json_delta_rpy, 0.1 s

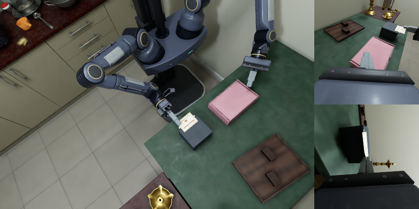R 519 -271 77, 99 8 -14, 14 1 99, 0. L 575 102 116, 50 -73 -47, -83 -56 0, 0. Base. Camera 794 -393 931, -44 10 -89, 54 82 -18

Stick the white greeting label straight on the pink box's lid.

{"right": {"position": {"x": -0.1, "y": 0.2, "z": 1.0}, "rotation": {"roll": -2.3, "pitch": -0.6, "yaw": -0.4}}}
